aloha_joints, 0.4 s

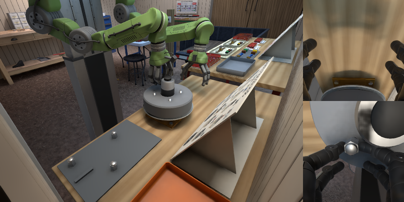R joints -29 -23 72 59 138 130 -101, 426 19 132, 2 12 -99, -10 -99 -12, 14, tips 18 -17 147, 18 13 144, -18 24 147, -18 -24 147. L joints 9 -12 58 55 143 129 -56, 490 221 76, -1 -17 -99, 100 -4 -1, 110, tips 19 63 147, 18 -63 146, -18 -63 147, -18 62 147. Torso joints 779. Base. Camera 828 -533 450, -55 65 -53, 78 63 -5
[0.156, -0.211, 1.011, 0.962, 2.497, 2.256, -0.974, 0.87, 0.019, 0.063, 0.147, 0.018, -0.063, 0.146, -0.018, -0.063, 0.147, -0.018, 0.062, 0.147, -0.503, -0.402, 1.262, 1.027, 2.415, 2.272, -1.758, 0.11, 0.018, -0.017, 0.147, 0.018, 0.013, 0.144, -0.018, 0.024, 0.147, -0.018, -0.024, 0.147, 0.779, 0.000, 0.000, 0.000]

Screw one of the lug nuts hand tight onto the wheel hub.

[0.156, -0.210, 1.010, 0.960, 2.497, 2.255, -0.974, 0.87, 0.019, 0.063, 0.147, 0.018, -0.063, 0.146, -0.018, -0.063, 0.147, -0.018, 0.062, 0.147, -0.501, -0.397, 1.242, 1.031, 2.429, 2.253, -1.736, 0.00, 0.018, -0.009, 0.144, 0.018, 0.004, 0.140, -0.018, 0.023, 0.147, -0.018, -0.023, 0.147, 0.779, 0.000, 0.000, -0.001]
